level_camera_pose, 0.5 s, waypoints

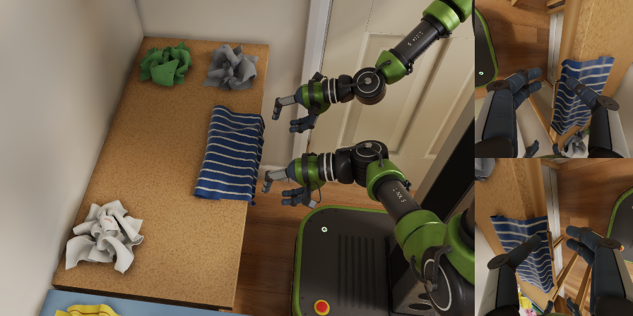R 98 923 755, -54 84 8, 83 55 -12, 38, tips 0 -29 145, 12 27 147, -12 27 147. L 65 921 539, -55 83 7, -83 -55 12, 37, tips 0 28 146, 12 -27 146, -12 -27 146. Base. Camera 1697, -2 82 57, 100 3 0
R525731439446584508583555488038t500500500i500500500m500500500 L516730385445583507417445512037t500500500i500500500m500500500 B500500500

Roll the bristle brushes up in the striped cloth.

R509720436471596504595530487022t500511497i500490498m500490498 L503720391471596503405471513023t500493499i500505499m500505499
